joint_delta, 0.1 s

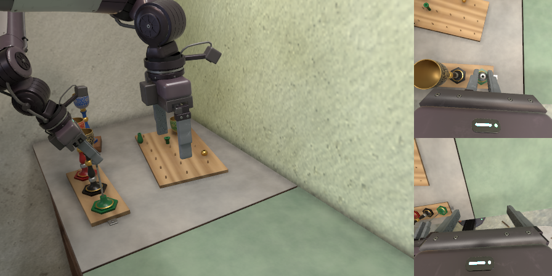R joints 147 28 -144 87 -75 49 132, 527 -264 1111, 0 0 -100, 0 -100 0, 110. L joints 129 10 -111 127 -71 -6 28, 416 20 981, 52 2 -86, 5 -100 0, 20. Torso joints 688. Base. Camera 320 -886 1406, 37 83 -42, 90 -43 -6

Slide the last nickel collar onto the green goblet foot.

L498500497498501497498495 B500500500
